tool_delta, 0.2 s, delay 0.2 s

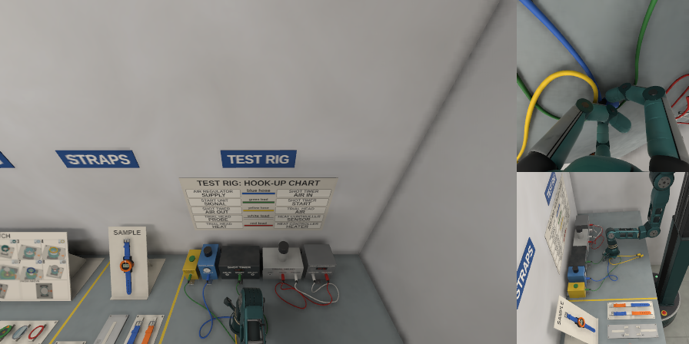R -12 869 236, 32 94 13, 88 -34 33, 22, tips 0 29 107, 12 7 137, -12 7 136. Base. Head 0 33. Camera 1668, 0 55 84, 100 0 0

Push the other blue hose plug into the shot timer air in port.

R500505488492500500485t500500500i486492490m514492490 B500500500
